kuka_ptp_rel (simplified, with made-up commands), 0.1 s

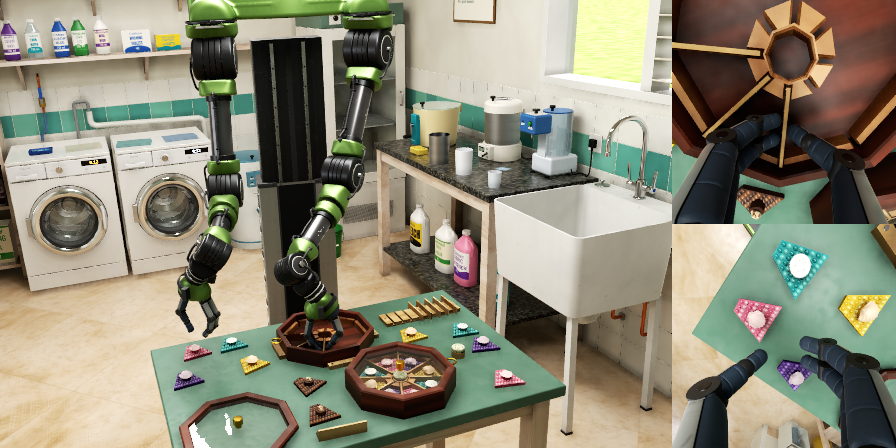R joints 7 2 85 -37 -104 -68, 431 -330 921, 0 0 -100, 54 84 0, 35, tips 0 -27 145, 12 25 147, -12 25 147. L joints -38 24 42 -35 -86 -55, 478 -9 849, 0 0 -100, 21 98 0, 7, tips 0 13 145, 12 -11 146, -12 -11 146. Torso joints 834. Base. Camera 2063 -218 1747, -93 15 -33, 17 98 -4

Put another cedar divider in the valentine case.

R: GRIP(35.9)
L: PTP_REL {A1 -0.05, A2 -0.39, A3 1.02, A4 0.03, A5 -0.54, A6 -0.33}
L: GRIP(11.3)
